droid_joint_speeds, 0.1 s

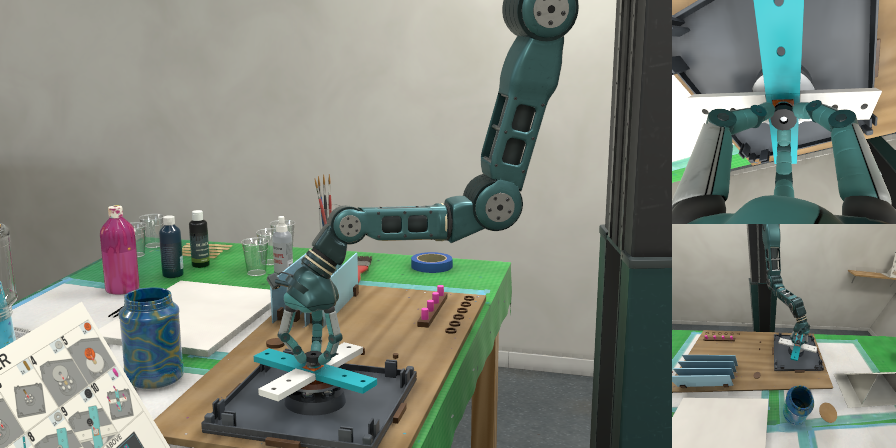R joints -11 7 85 11 -53 163, 478 96 117, 0 0 -100, -91 -42 0, 26, tips 0 -21 152, 18 10 152, -18 11 152. Torso joints 833. Base. Camera 333 1608 753, 6 -97 -25, -100 -6 -3

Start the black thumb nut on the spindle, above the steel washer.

[0.00, 0.01, -0.01, -0.01, -0.02, 0.03, 0.93, 0.000, -0.046, 0.022, 0.063, 0.039, 0.033, -0.063, 0.042, 0.030, 0.000, 0.000, 0.000, 0.00]
